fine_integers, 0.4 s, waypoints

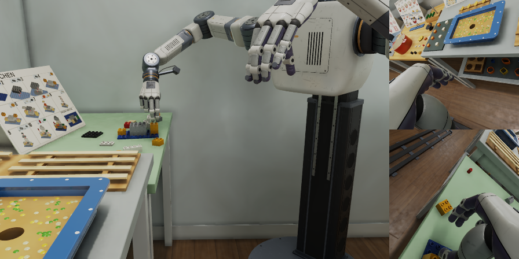R 323 -502 844, 1 2 -100, 65 76 2, 44, tips 15 17 124, 23 76 125, 6 76 125, -10 40 66, -21 39 60. L 592 198 1085, 0 0 -100, -100 0 0, 96, tips 15 12 123, 21 -106 124, 4 -106 125, -13 -107 122, -28 -104 102. Base. Camera 1119 549 1150, -67 -70 -26, -72 69 -1
32269,-50174,84432,-10917,-29447,-360,4373,1506,1723,12416,2321,7576,12500,612,7616,12536,-976,4007,6609,-2109,3866,5959,59196,19833,108549,22207,-22213,-20,9600,1501,1197,12309,2111,-10565,12424,396,-10618,12530,-1256,-10691,12154,-2814,-10437,10222,0,0,0

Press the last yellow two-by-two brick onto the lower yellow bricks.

32281,-50130,84433,-10908,-29439,-337,4370,1517,1664,12418,2304,7610,12491,608,7605,12536,-981,4015,6571,-2082,3868,5959,59215,19984,108576,22200,-22207,-2,9600,1501,1197,12309,2112,-10565,12424,396,-10618,12530,-1256,-10691,12154,-2814,-10437,10222,7191,7587,-1078
